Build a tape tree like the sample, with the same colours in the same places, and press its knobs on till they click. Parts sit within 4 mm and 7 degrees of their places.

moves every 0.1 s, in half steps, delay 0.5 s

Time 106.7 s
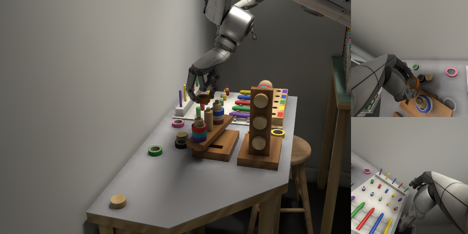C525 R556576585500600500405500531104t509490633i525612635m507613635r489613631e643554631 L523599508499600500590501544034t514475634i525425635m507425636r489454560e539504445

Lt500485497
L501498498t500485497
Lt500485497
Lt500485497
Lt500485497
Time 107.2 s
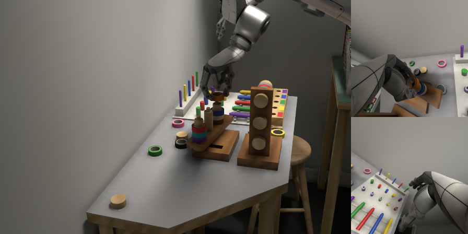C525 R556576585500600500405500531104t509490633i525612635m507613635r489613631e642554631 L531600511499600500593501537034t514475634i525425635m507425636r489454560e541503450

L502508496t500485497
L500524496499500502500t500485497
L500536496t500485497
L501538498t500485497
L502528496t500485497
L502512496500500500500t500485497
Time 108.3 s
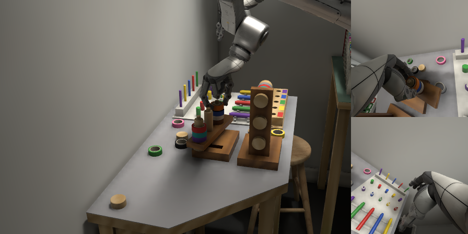C525 R556576585500600500405500531104t509490633i525612635m507613635r489613631e643554631 L531608511499600499593501537034t514475634i525425635m507425636r489454560e540508453

L501490498t500501500i500499500m500499500
L501472498
L490458492t500501500i500499500m500499500
L468456478500504500500i500499500m500499500
L444466468t499504500i500496500m500496500
L428488466500504500500t499506500i500493500m500492500r500502504e489498452
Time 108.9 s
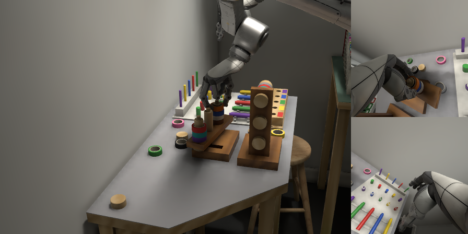C525 R556576585500600500405500531104t509490633i525612635m507613635r489613631e643554631 L531609511499600499593501537035t514476634i526424635m507425635r489454560e540508453

L419516466t499506500i500493500m500492500r500503507e485518463
L413550470502502501500r500503507e477540471
L407570468502502501500t500501500r500501506
L406578461502504501500r500500504
L406576455502506501500t500499500r500499503
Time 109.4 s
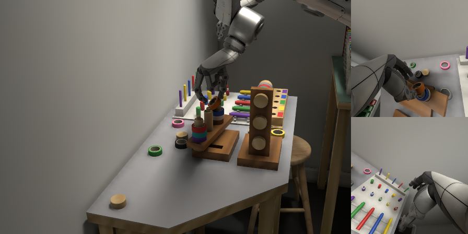C525 R556576585500600500405500531104t509490633i525612635m507613635r489613631e642554631 L525600507499600499593501536041t514479634i526422636m507422636r489454560e540503445

L407574453502506501500
L417564459502506501500
L441548471
L464528483501502503500
L484514491
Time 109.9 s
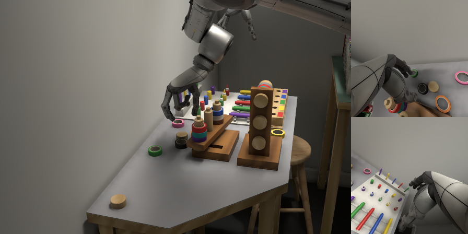C525 R556576585500600500405500531104t509490633i525612635m507613635r489613631e643554631 L504611500500600499594500534054t513485634i526415636m507414636r489457569e534513437

L493504495
hold
hold
hold
L503512497t501497500i500503500m500504500
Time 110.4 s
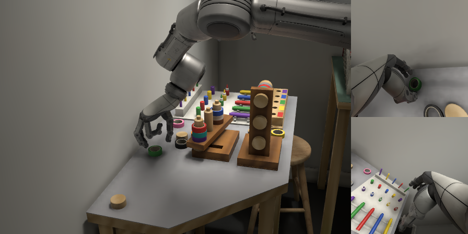C525 R556576585500600500405500531104t509490633i525612635m507613635r489613631e643554631 L483627491501600500596499530053t513484634i526415636m507414636r489456571e530525431

L503524497t501494500i500507500m500507500
L501528498t502491500i500509500m500510500
L500524500502502501500t501495500i500506500m500506500
L503514499t501496500i500505500m500505500
Lt500498499i500502499m500502499
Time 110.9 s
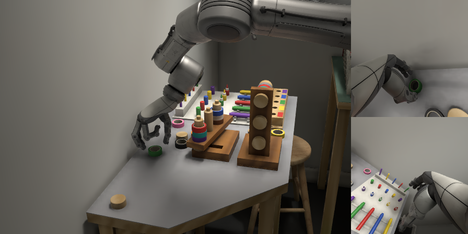C525 R556576585500600500405500531104t509490633i525612635m507613635r489613631e643554631 L482628490500600500596500530053t513484634i526415636m507414636r489456571e530526431

Lt501492498i499504499m499504498r500500498
Lt501486497i499506499m499506498r500500497
L501494498t501485497i499506499r500500497
L503486497t501486497i499508498m500507498r500500497
L512470498500504500500t501486497r500500497
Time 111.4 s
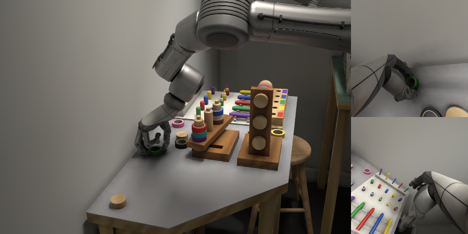C525 R556576585500600500405500531104t509490633i525612635m507613635r489613631e643554631 L482634490500600500596500529037t514477634i526424636m507424636r489456571e529530432

L525454502500510500500t501486497r500500497
L551434508500524500500t501486497r500499497
L573420511500536500500t500486497r500499497
L588410513500542500500t500486497r500499497
L590408512500542500500t500486497r500499497e527424466
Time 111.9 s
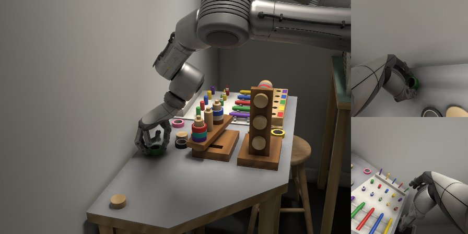C525 R556576585500600500405500531104t509490633i525612635m507613635r489613631e643554631 L483633490500600500596500529034t514475634i526424635m506425635r489456567e530529432

L584414511499538497500t500486497e528430468
L575424512499534497500t500486497r500499499
L580444511499534497500t500486497
L586464512501532498500t500486497
L572486508501522498500t500486497
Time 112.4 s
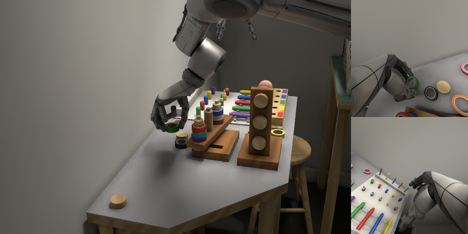C525 R556576585500600500405500531104t509490633i525612635m507613635r489613631e643554631 L499614493499600501600501502034t514475634i526425635m506425635r489455562e533514424

L548500505501514498500t500486497
L523506501t500486497
L509506499t500486497
Lt500486497
Lt500486497
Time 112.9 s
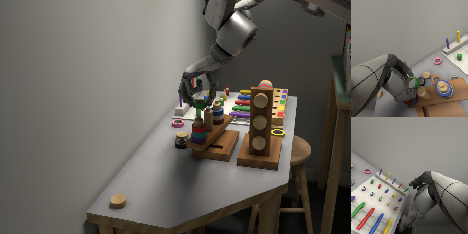C525 R556576585500600500405500531104t509490633i525612635m507613635r489613631e643554631 L519599497499600501596501473034t514475634i526425635m506425635r489454560e540500418

Lt499486497
Lt499486497
L502502496t499486497
L502514496t499486497
L502528496t499486497
L500544496t499486497e486526518
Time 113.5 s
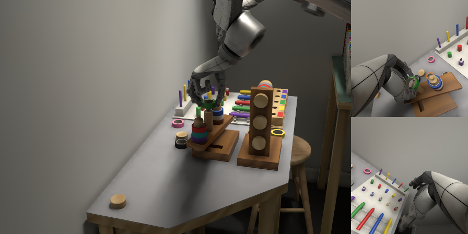C525 R556576585500600500405500531104t509490633i525612635m507613635r489613631e643554631 L524600497500600501595500469034t514475634i526425635m506425635r489454560e540500418

L502554496t499486497
L502558496t499486497
L501556498t499486497
L501548498t499486497
L502534496t499486497
L502518496t499486497
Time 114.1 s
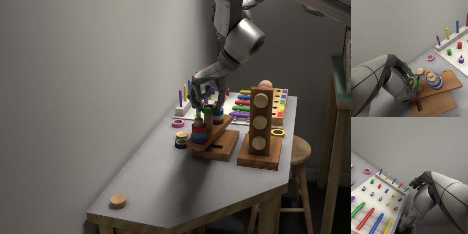C525 R556576585500600500405500531104t509490633i525612635m507613635r489613631e643554631 L524605497500600501595500469034t514475634i526425635m506425635r489454560e538503420

Lt498486497
Lt498486497
Lt498486497
Lt499489498i499506499m500505499
L501496498t499496500i500502500m500502500
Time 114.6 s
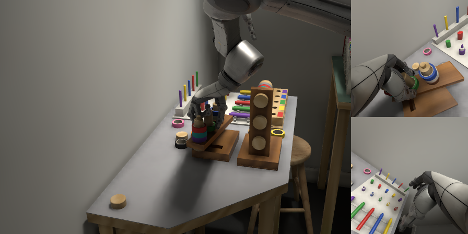C525 R556576585500600500405500531104t509490633i525612635m507613635r489613631e643554631 L523619497500600501595500469034t514475634i526425635m506425635r489454560e534512424

L503492499t500501500i500499500m500499500
L503476499
L503456499i500499500m500499500
L501432498t500501500i500499500m500499500
L500420500t500503500i500497500m500497500e525446482
L494436510500498500500t499507500i500493500m500492500r500501503
L483462525500494500500i500493500m500492500r500502506
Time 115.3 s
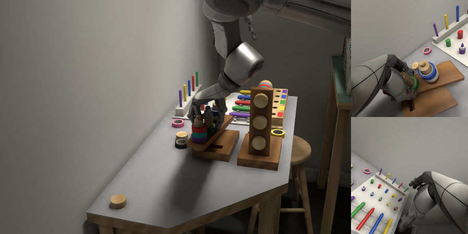C525 R556576585500600500405500531104t509490633i525612635m507613635r489613631e643554631 L524620497500600501595500469036t514477634i526424635m506425636r489454560e534512424

L465486548500488500500t499503500r500503507
L451504566500482500500r500501506
L447528569500482500500r500500505
L453546565499482502500r500500503
L456564570499480502500
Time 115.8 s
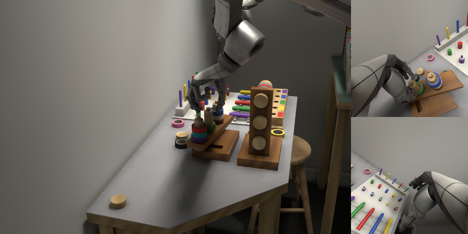C525 R556576585500600500405500531104t509490633i525612635m507613635r489613631e643554631 L523606498500600501595500469042t514479634i526421635m507422636r489454560e538502421

L456572579501478503500
L457576582501478503500
L462572575501480503500
L473554556501484503500
L481534535501490503500
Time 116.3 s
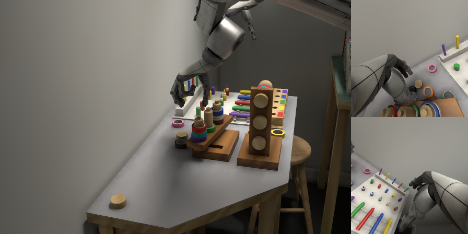C525 R556576585500600500405500531104t509490633i525612635m507613635r489613631e643554631 L511608514500600500599500483053t513484634i526415635m507415636r489456571e536508437

L491516516
L498506506504498502500
L500502500
hold
hold
